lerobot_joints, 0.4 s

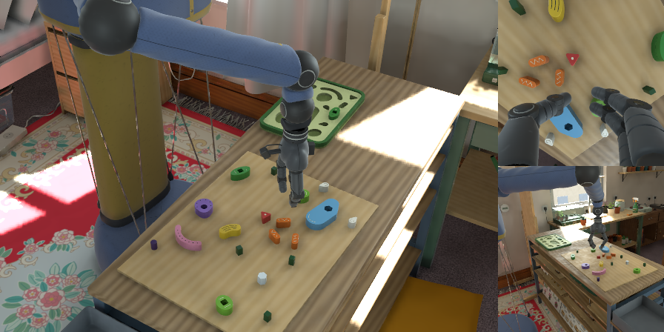R joints 98 39 -117 99 -68 3 11, 777 -255 76, 0 0 -100, -74 68 1, 33, tips 0 -29 177, 15 27 178, -15 27 178. Torso joints 794. Base. Camera 1455 -1329 1185, -47 62 -63, 79 61 1
{"j1.pos": 98.3, "j2.pos": 39.0, "j3.pos": -116.9, "j4.pos": 98.8, "j5.pos": -67.6, "j6.pos": 3.1, "j7.pos": 11.4, "grip.pos": 22, "thumb_x.pos": 0.0, "thumb_y.pos": -28.5, "thumb_z.pos": 176.9, "index_x.pos": 15.2, "index_y.pos": 27.3, "index_z.pos": 178.0, "middle_x.pos": -15.2, "middle_y.pos": 26.7, "middle_z.pos": 178.1, "t1.pos": 793.7, "forward.pos": 0.0, "left.pos": 0.0, "turn_left.pos": 0.0}

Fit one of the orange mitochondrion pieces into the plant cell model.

{"j1.pos": 98.1, "j2.pos": 41.6, "j3.pos": -117.6, "j4.pos": 95.6, "j5.pos": -67.3, "j6.pos": 3.7, "j7.pos": 9.0, "grip.pos": 22, "thumb_x.pos": 0.0, "thumb_y.pos": -28.0, "thumb_z.pos": 176.8, "index_x.pos": 15.2, "index_y.pos": 26.8, "index_z.pos": 177.9, "middle_x.pos": -15.2, "middle_y.pos": 27.1, "middle_z.pos": 178.0, "t1.pos": 794.3, "forward.pos": 0.0, "left.pos": -0.1, "turn_left.pos": 0.0}
